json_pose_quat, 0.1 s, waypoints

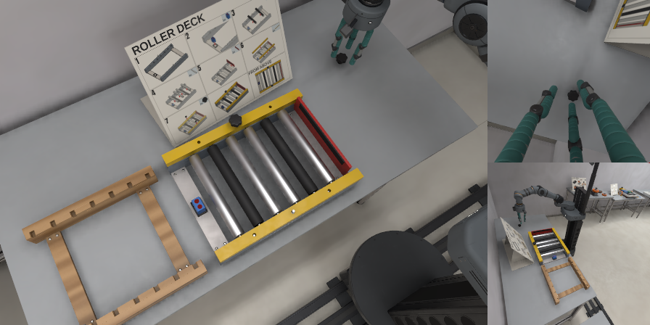R 694 59 944, 0 0 -100, 42 91 0, 50. Base. Camera 240 696 1783, 32 -23 -92, -49 -87 5
{"arm": {"position": [0.694, 0.059, 0.944], "rotation": [0.000, -0.214, -0.977, 0.002], "gripper": 0.050}, "base": [0.000, 0.000, 0.000]}

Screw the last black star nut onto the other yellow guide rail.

{"arm": {"position": [0.702, 0.049, 0.937], "rotation": [0.000, -0.100, -0.995, 0.001]}}
